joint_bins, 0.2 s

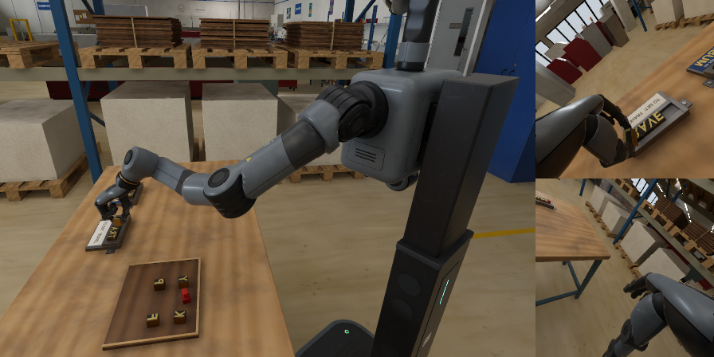R joints 2 -1 -1 144 -2 -108 0, 432 -259 1064, 0 0 -100, 100 0 0, 96, tips 17 -13 122, 29 106 123, 6 107 125, -18 107 121. L joints 16 56 -17 75 25 -65 68, 582 594 909, 0 -2 -100, -55 -84 1, 9, tips 16 -28 123, 25 -64 125, 6 -45 64, -13 -42 57. Torso joints 740. Base. Camera -326 781 1445, 68 -60 -43, -65 -76 2

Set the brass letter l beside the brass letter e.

128 128 128 128 128 128 128 255 128 128 128 128 128 128 128 128 128 128 128 128 175 102 109 73 112 116 151 0 128 128 128 128 128 128 128 128 128 128 128 128 128 128 128 128
